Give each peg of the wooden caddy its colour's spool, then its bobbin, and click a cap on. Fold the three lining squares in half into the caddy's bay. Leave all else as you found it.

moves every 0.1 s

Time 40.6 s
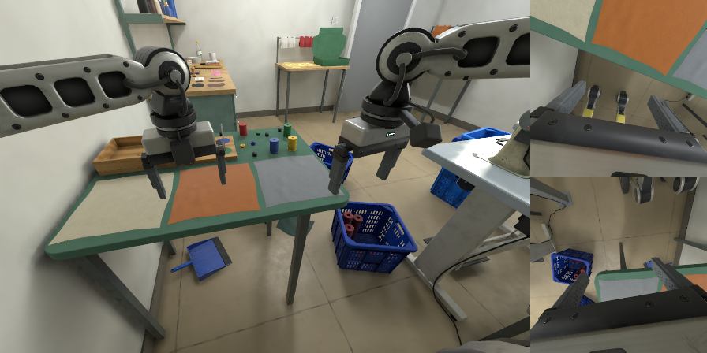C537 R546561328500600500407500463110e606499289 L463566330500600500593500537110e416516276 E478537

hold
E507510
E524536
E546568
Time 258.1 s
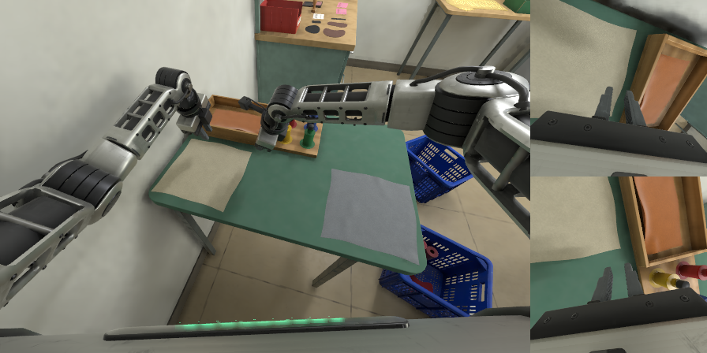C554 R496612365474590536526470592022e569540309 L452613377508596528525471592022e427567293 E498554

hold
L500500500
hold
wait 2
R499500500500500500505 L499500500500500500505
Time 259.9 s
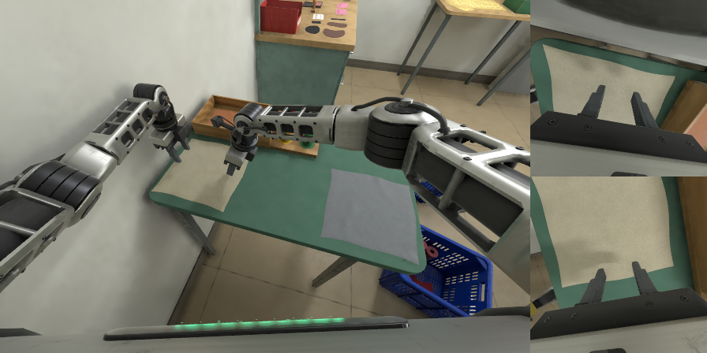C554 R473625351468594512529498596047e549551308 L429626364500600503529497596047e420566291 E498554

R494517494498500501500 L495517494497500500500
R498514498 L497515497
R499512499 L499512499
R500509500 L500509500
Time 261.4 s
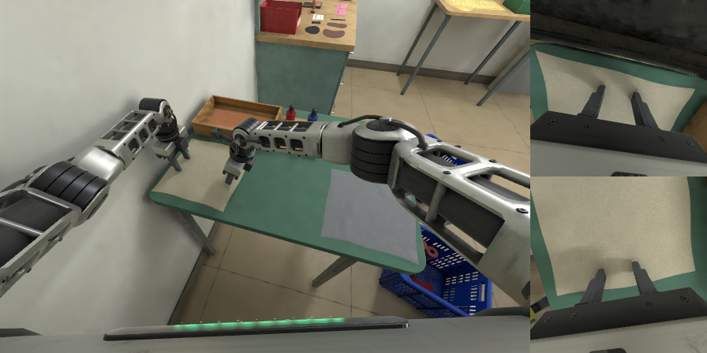C554 R472633349467594510529500596047e545556306 L428634363500600500529500596047e422567292 E498554

hold
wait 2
R499504500500500500490 L500504500500500500490
R499504500500500500490 L500504500500500500490
R499504500500500500490
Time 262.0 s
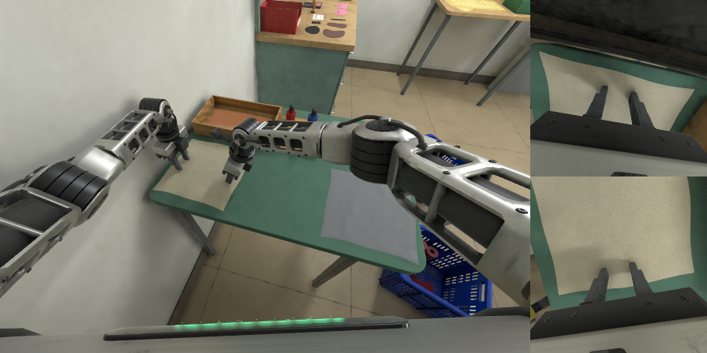C554 R471633349467594510529500596038e545556306 L428634363499600500529500596038e422567292 E498554

hold
R500504502500501500492 L500505500500500499493
hold
R500504501
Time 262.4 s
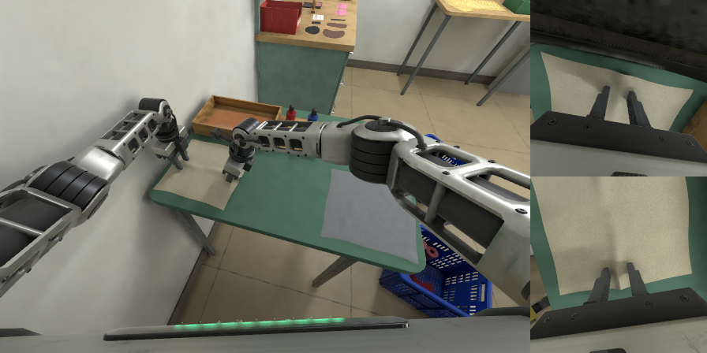C554 R471633349467594510529500596030e544556306 L428634363500600500529500596031e422567292 E498554

R500505501500500500500
R500505501500500500492 L500504500500500500490
L500504500500500500490
R500505501 L500505500
hold
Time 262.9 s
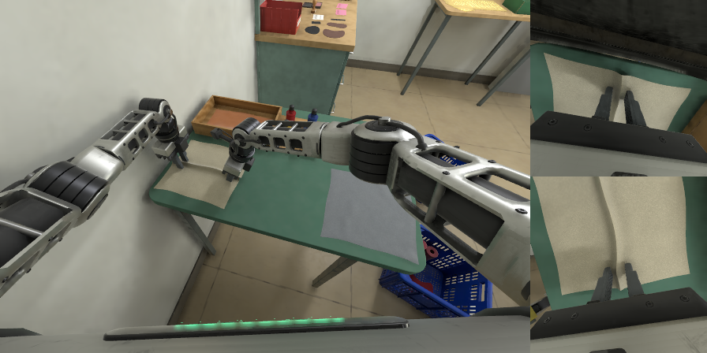C554 R471633349467594510529500596023e544556306 L428634363500600500529500596022e422567292 E498554

R500505501500500500490 L500505500500500500492
R500505501500500500490
hold
hold
R500505501500500500494 L500505500499500499492
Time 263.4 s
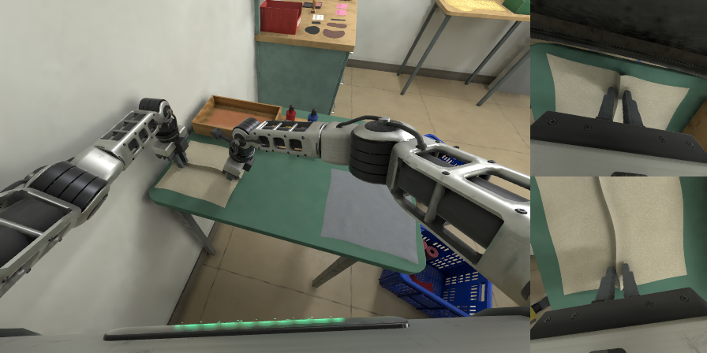C554 R471633349467594510529500596014e544556306 L428634363500600500529500596015e422567292 E498554

L500505500499500499492
L500506500500500500503
hold
R501504501500501499495 L500505500500500500495
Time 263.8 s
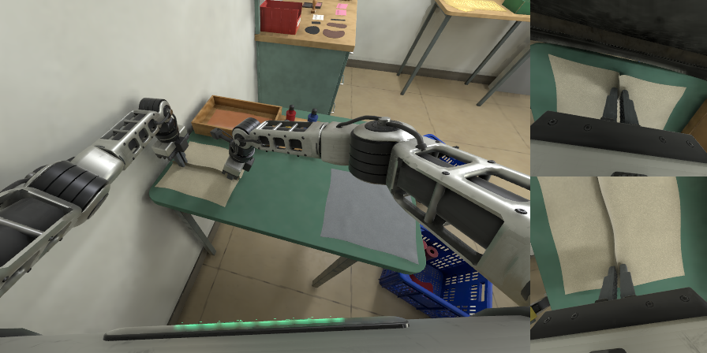C554 R471633349467594510529500596007e544556306 L428634363500600501529500596007e422567292 E498554

R501505501
R501505501500500500500 L500506499
hold
hold
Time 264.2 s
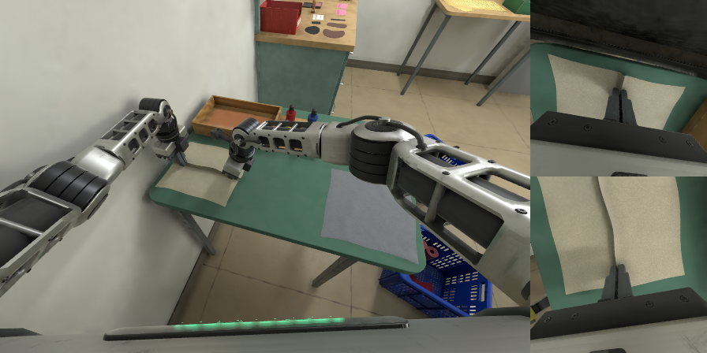C554 R471633349467594510529500596002e544556306 L428634363500600501529499596002e422567292 E498554

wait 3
R502504501 L500504499
R503502502 L499502499
R503500502 L500500499
R503497502 L500497499
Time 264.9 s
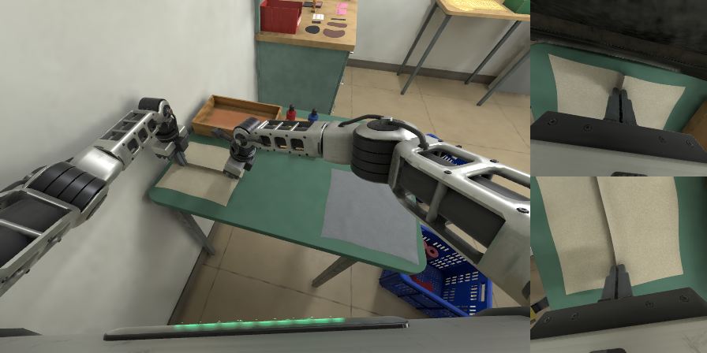C554 R472633349467594510529500596002e545556305 L428634362500600500529500596002e422567291 E498554

R502492502 L500491501
R502487502501500499500 L501487502501500500500
R503483504502500499500 L502483503502500499500
R505481505502499499500 L503481504503500499500
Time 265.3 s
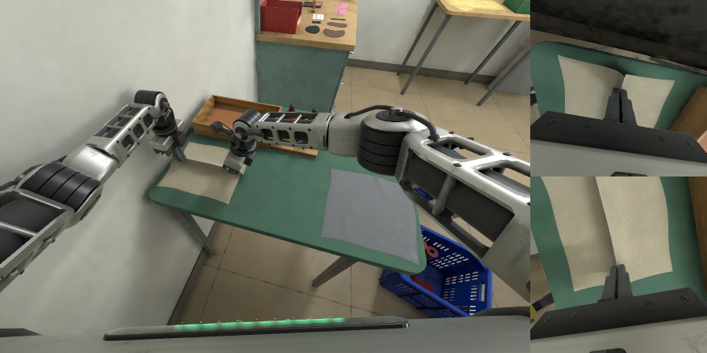C554 R472628350468594512529498596002e547553307 L428629363501600502529498596002e420567291 E498554

R507478507504499499500 L506478506504499499500
R509476508505500498500 L508476507505499499500
R511475509506500498500 L509475508506500498500
R511475509506499498500 L510475509506500498500
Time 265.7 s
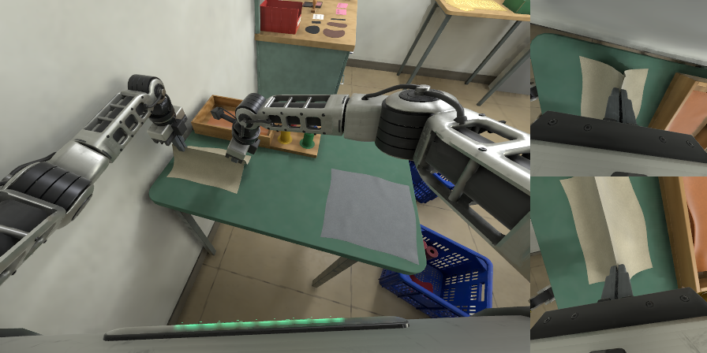C554 R477616354470593519528489595002e553546309 L432617366503599510528489595002e417566290 E498554

R511475509506499498500 L510475510506499498500
R511475510507499498500 L510475510507499498500e500499500
R511476510507500498500 L510475510507499498500e501500501
R511477511506500498500 L511477510507499498500
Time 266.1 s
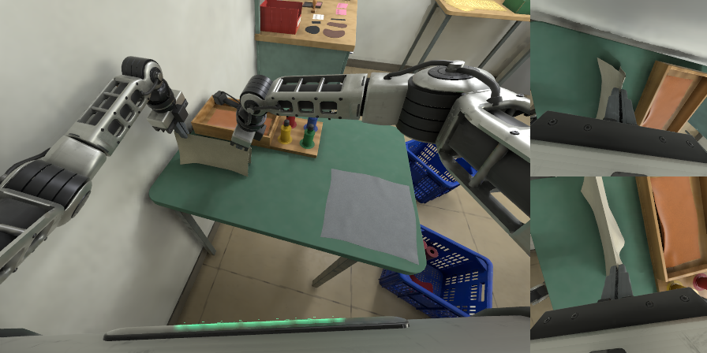C554 R481605359472592528527479594002e559539311 L437606371506598520526479594002e417565291 E498554

R512478514506500498500 L511478513506500498500
R512479515506500498500 L511479515506500499500
R513480516506500498500 L512480516506500499500
R513480517506500498500 L513480517506500499500
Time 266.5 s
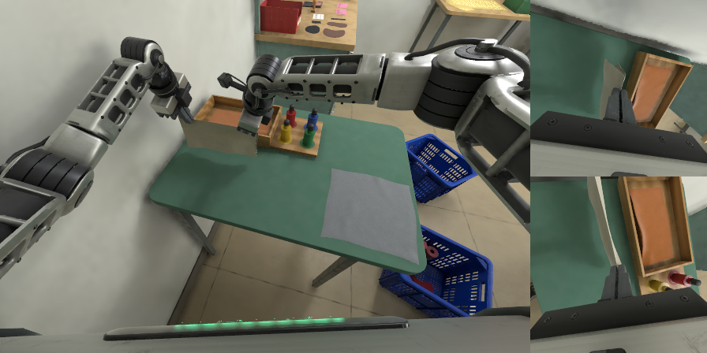C554 R486596365474589537526470592002e562534311 L442597377508595529526470592002e418562293 E498554

R513480517506500498500 L512480517506500498500
R513480517506500498500 L512480517506500498500
R512482517505500498500 L512482517506500498500
R513484518505500498500 L512484518506500499500
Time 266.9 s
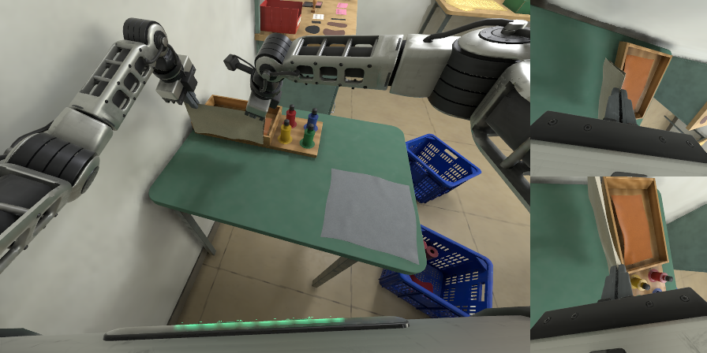C554 R492588373477587544525462589002e565529311 L447589385511592537525462589002e422557297 E498554

R513488519505500498500 L512489520505500499500
R512493520505500499500 L512493520505500499500
R510496518504500499500 L510496518504500499500
R508498515 L508498515503500499500
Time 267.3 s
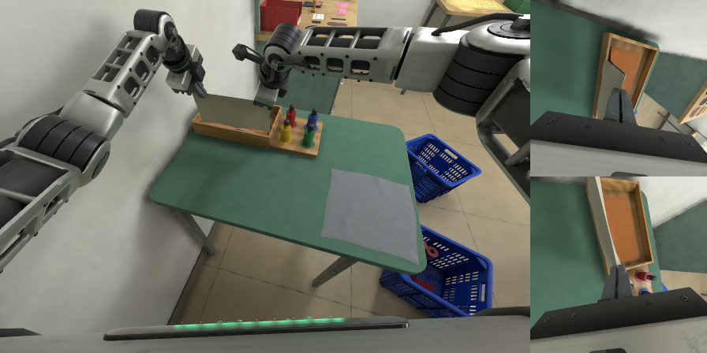C554 R497585381478584549524456587002e566528311 L452586393512590542524456587002e428553301 E498554

R506499510502500499500 L505499510502500500500
R504500506 L503499507
R502500503 L501500503501500500500
hold
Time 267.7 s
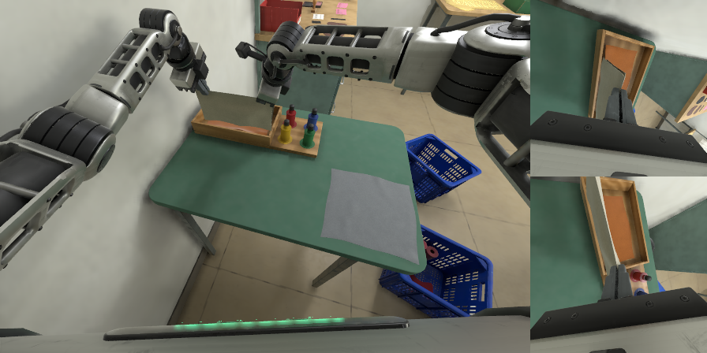C554 R498585383478584550524455586002e566528311 L453586395512589544524455586002e430550302 E498554

hold
hold
L500500500
hold
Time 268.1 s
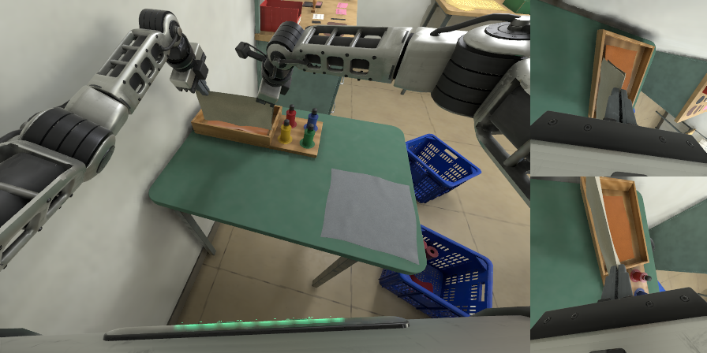C554 R498585383478584550524455586002e566528311 L453586395512589544524455586002e430551302 E498554

hold
hold
hold
hold
hold
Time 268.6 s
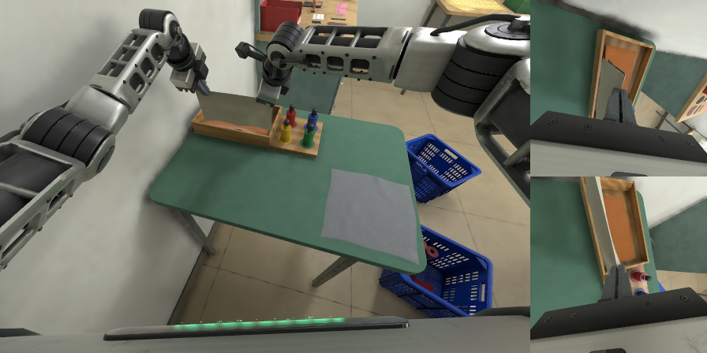C554 R498585383478584550524455586002e566528311 L453586395512589544524455586002e430551302 E498554

B503500500
B513500500
B529500500
B543500500
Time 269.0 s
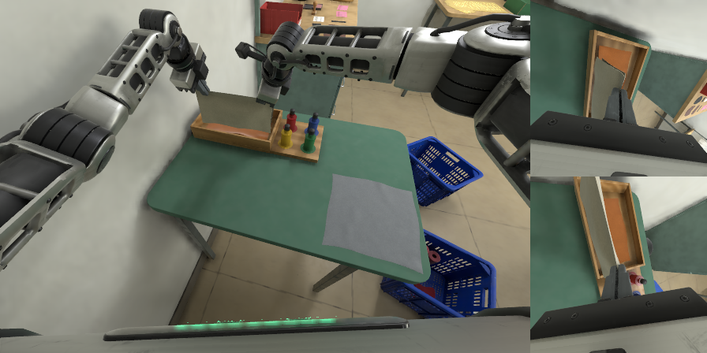C554 R498585383478584550524454586002e566529310 L454585395512589544524454586002e430551300 E498554

B551500501
B552500501
B545500501
B532500500
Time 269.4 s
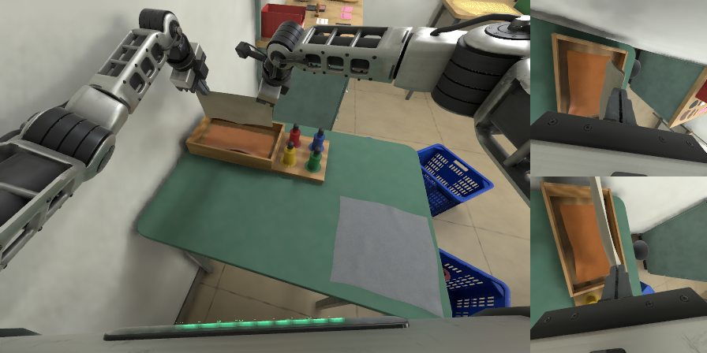C554 R498585383478584550524455586002e566528309 L454586395512589543524455586002e430550300 E498554

B515500500
hold
hold
hold
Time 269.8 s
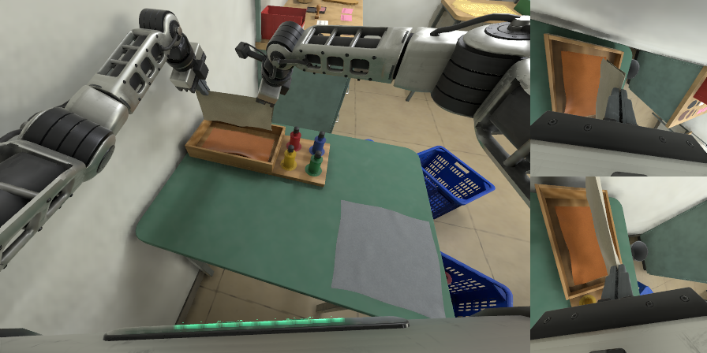C554 R498585383478584550524455586002e566529312 L454585395512589544524454586002e430551303 E498554

hold
hold
hold
hold
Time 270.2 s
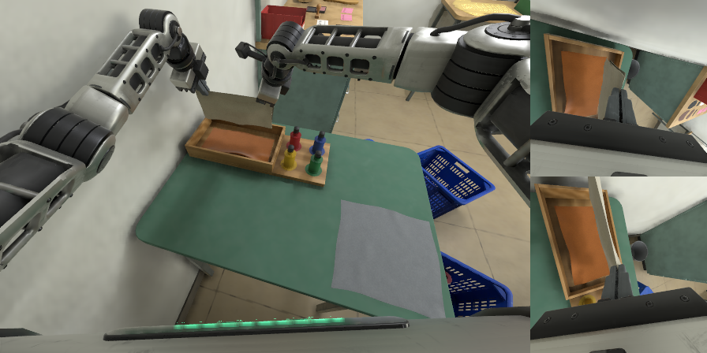C554 R498585383478584550524455586002e566528311 L453586395512589544524455586002e430551302 E498554

hold
L500500501
R501500501 L501501502
R503503504 L504503505501500500500
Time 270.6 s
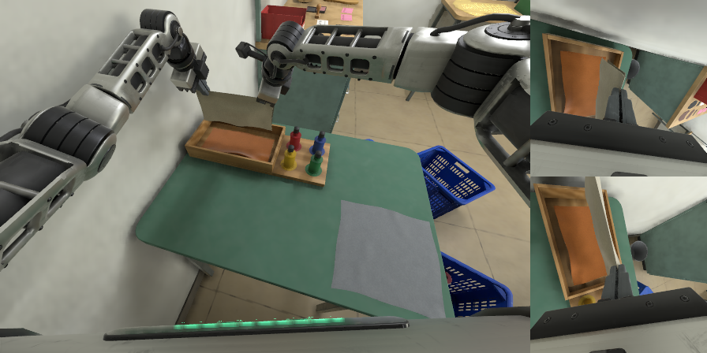C554 R498585384478584550524455586002e566528311 L454586396512589544524455586002e431550302 E498554

R505507507501500500500 L506506508
R506510507 L506509508501500500500
R505511506501501500500 L505511507
R503513504 L503514505501500500500
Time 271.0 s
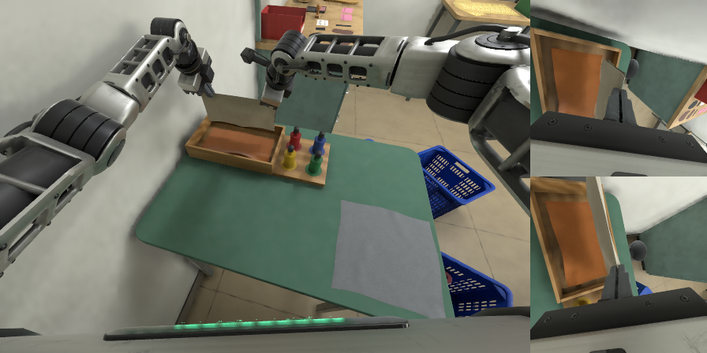C554 R500589386479583551524454585002e565531311 L456590399512589545524454585002e435548304 E498554

R501515503501500499500 L502514503
R501514501 L501514501
R500511500 L500511500
R500508500 L500508500
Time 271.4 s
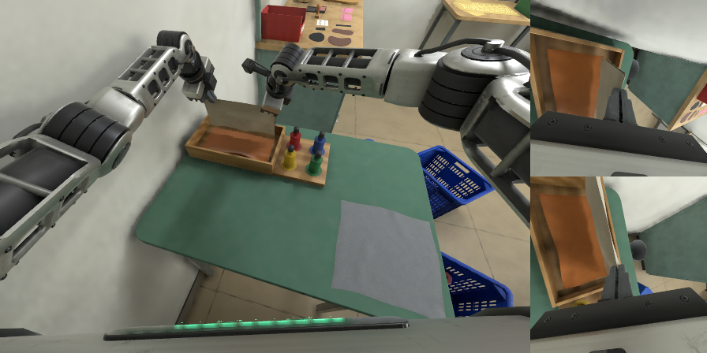C554 R501594387479583552524453585002e564534311 L457595399512588545524453585002e437549304 E498554

R500505500 L500506500
R500502500
hold
hold
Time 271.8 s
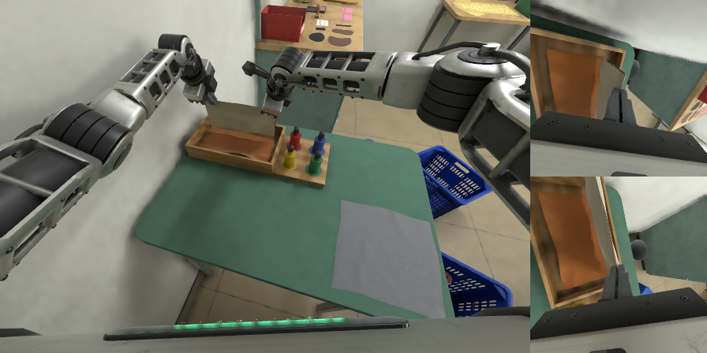C554 R501596387479583552524453585002e564535311 L457597399512588545524453585002e437550304 E498554

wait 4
R500502500 L500502501
R500504501 L500504501
R501508502 L501507502
R501510502 L501511502
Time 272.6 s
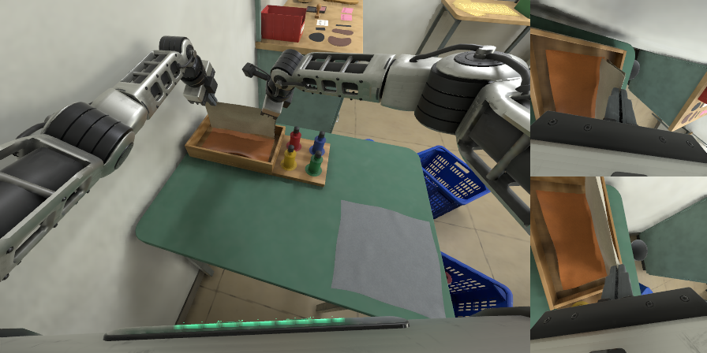C554 R501598387479583552524453585002e564536311 L457598400512588545524453585002e438549304 E498554

R500512499 L500511500
R499512496 L499511496500500500500
R497511493499500501500 L497511492
R497509491 L497510490499500500500
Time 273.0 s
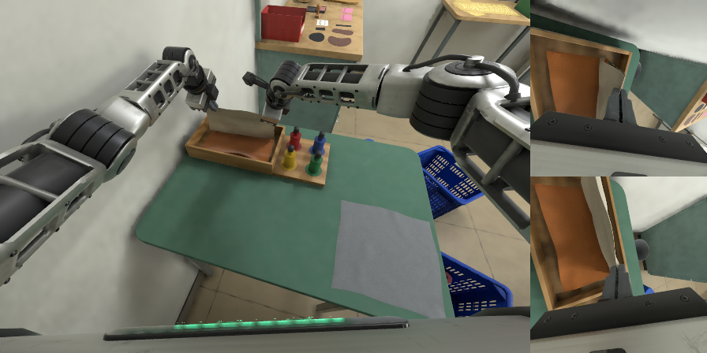C554 R500602386479583552524453585002e563538311 L456603399512589545524453585002e437553302 E498554

R498509489499500500500 L497510489
R498510488498500500500 L497510489498500500500
R497511489 L497510489
R496510489499500500500 L497509490499500500500
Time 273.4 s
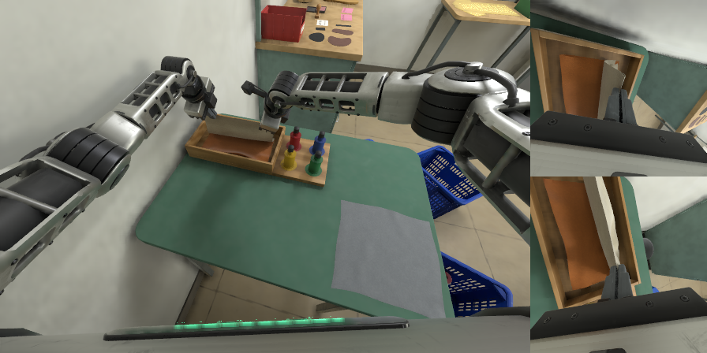C554 R499607381479584550524455586002e564540310 L455607394512589543524455586002e433558299 E498554

R497509489499500501500 L496510489499500501500
R497509489498500501500 L496510489498500501500
R497510489 L497510489
R497511489498500500500 L497510490498500500500
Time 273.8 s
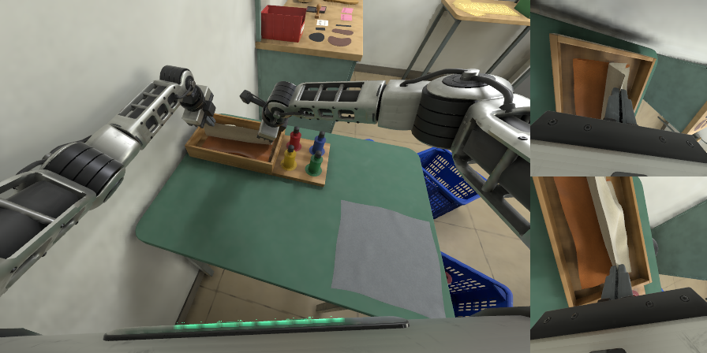C554 R497611376478585548525457587002e565541310 L453612389511590541524457587002e429563296 E498554

R497511490497500500500 L497511489497500500500e498509494
R497510490497500501500 L497510490497500501500
R497510490497500501500 L497511490497500501500
R498511490497500501500 L497511490497500501500
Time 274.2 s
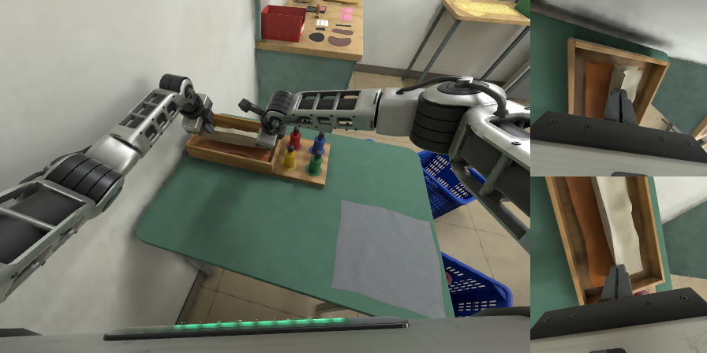C554 R496615372477587544525461589002e565544309 L452616384511592537525461589002e428566294 E498554

R497511490497500501500 L497511490497500501500
R497511491497500501500 L497511491497500501500
R498512491497500501500 L498512492497500501500
R498513492497500501500 L498513492497500501500
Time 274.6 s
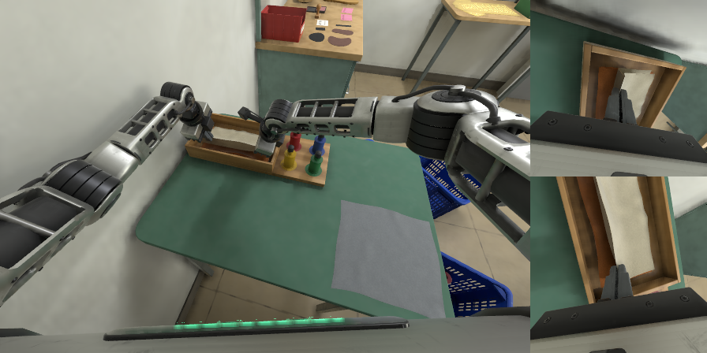C554 R495620368476588540526466590002e565546309 L451621380509594533525466590002e427568293 E498554

R498511493 L498511493
R498508495498500500500 L498509495498500501500
R499506496498500500500 L499506497
R500504498 L500504498499500500500
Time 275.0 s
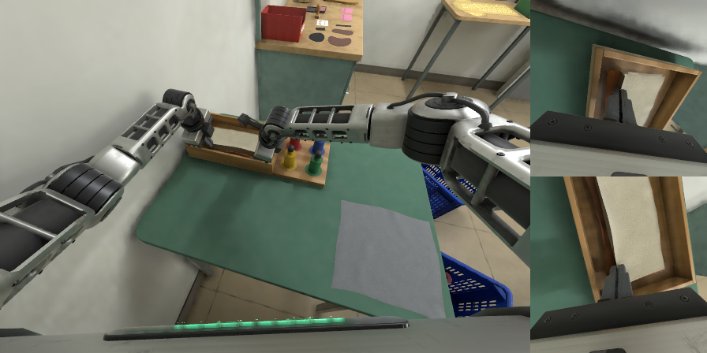C554 R494624366475589538526469591002e564548308 L451625378508595530526468591002e427569292 E498554

R500502499
hold
hold
R500500500500500500515 L500500500500500500515
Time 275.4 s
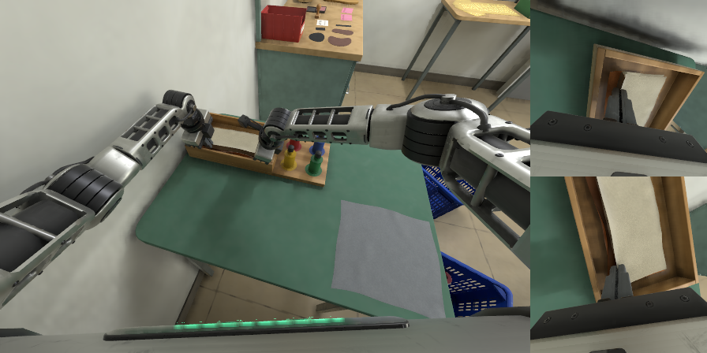C554 R494625365475589537526469591002e564549308 L450626378509595530525469591002e427569292 E498554

hold
hold
L500500500
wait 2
R499497500 L500497499
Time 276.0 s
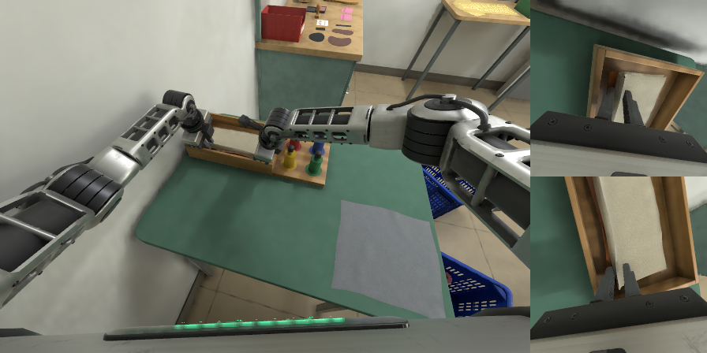C554 R494625365475589537526469591017e564549308 L450626378509595530525469591017e427569292 E498554

R499493499 L500493499
R500487498 L499488498
R501483497500500500505 L500483498500500500505
R502480499 L502480499
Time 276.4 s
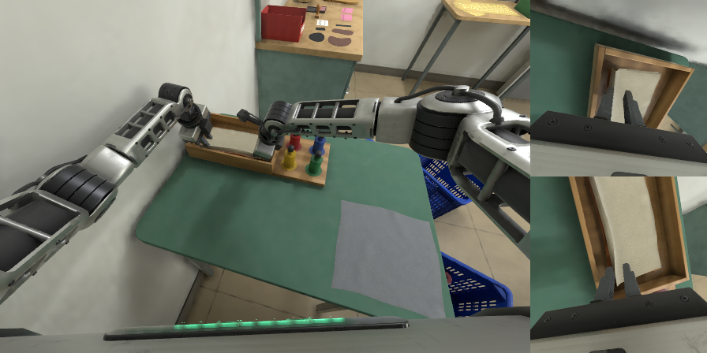C554 R494619364475589538526469591022e566546309 L450620377508595530525469591022e425569291 E498554

R504479502 L505479501
R506479503501500500500 L506478503501500500500
R508479504502500500504 L508479505501500499504e504496504
R509480506502500499500e508487501 L509480506502500499500
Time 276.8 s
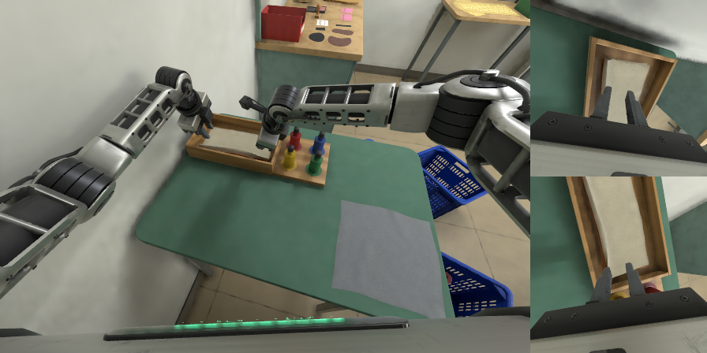C554 R497609366475589539526467591026e570541309 L453610378509594531525467591026e425566293 E498554

R511481508502500499504e508485501 L511481508503500499504
R512483509502500499500 L512482509503500500500
R512484509503500499500 L512484509503500500500
R510485508503500499500 L511485508503500499500
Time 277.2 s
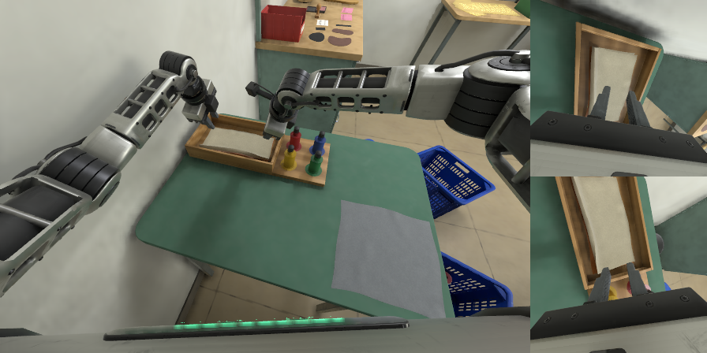C554 R502602370477587543525463589030e574536309 L458603382510593536525463589030e427563295 E498554

R508488506502500499503 L508488506502500499503
R506491505 L506491505
R504494503501500500500 L504494503501500500500
hold
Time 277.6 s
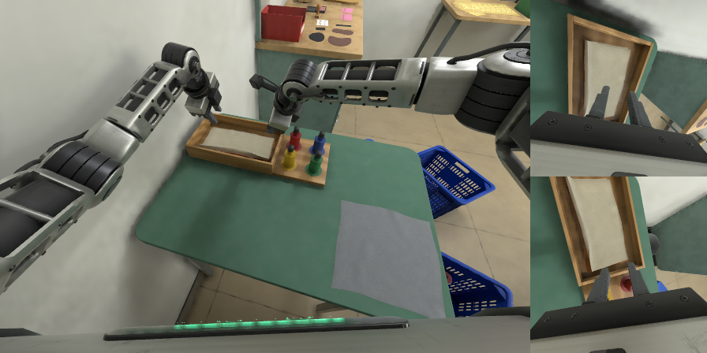C554 R505599371477587545525461589033e576534309 L461599384510592538525461589033e429561297 E498554

hold
R500500500 L500500500
hold
B499500499
B497500493
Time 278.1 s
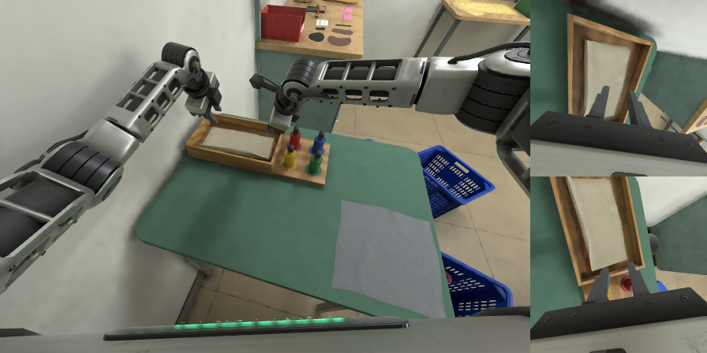C554 R505599371477587545525461589033e576534309 L461599384510592538525461589033e429561297 E498554

L500500500 B492500480
R501500500 L501500500 B487500466
B482501453
R502500499 L502499500500501500500 B478501442
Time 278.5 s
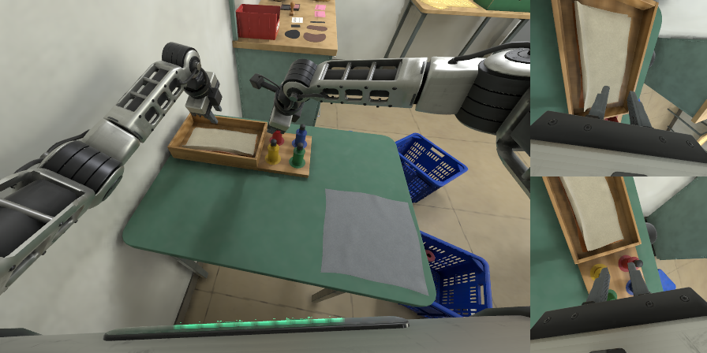C554 R505599372477587545525461589033e576534309 L461599384510592538525461589033e429561297 E498554

B475502434
B473502429
L501499499 B472502426
R500499500 B472502426
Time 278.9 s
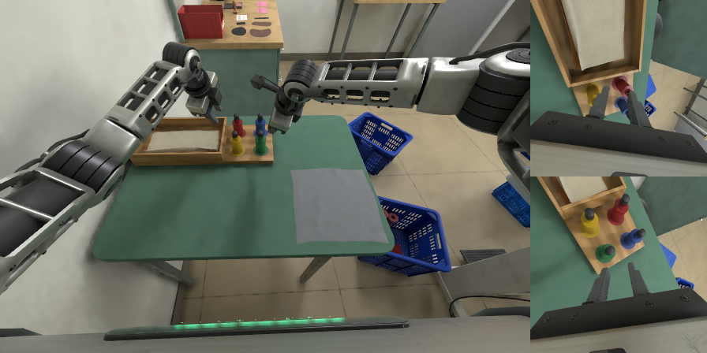C554 R505599371477587545525461589033e574534312 L461599384511592537526461588033e427561297 E498554

L500500500 B473502429
B476501435
B479501444
B484501456
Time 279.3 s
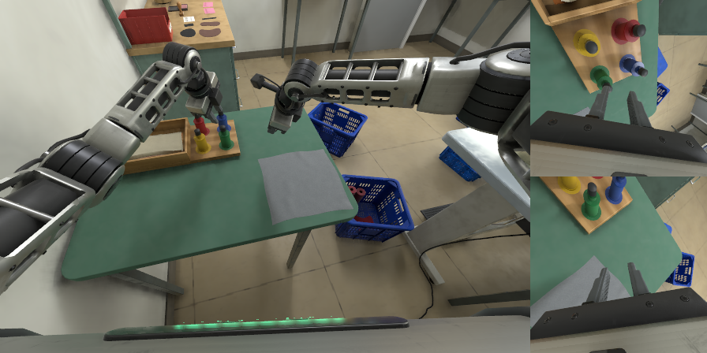C554 R505598372477586545525461589033e576534309 L461599384510592537526461589033e429561297 E498554

R499501500 L499500500 B488501469
L498500500 B494500482
R498501501 L498501500
L498501500
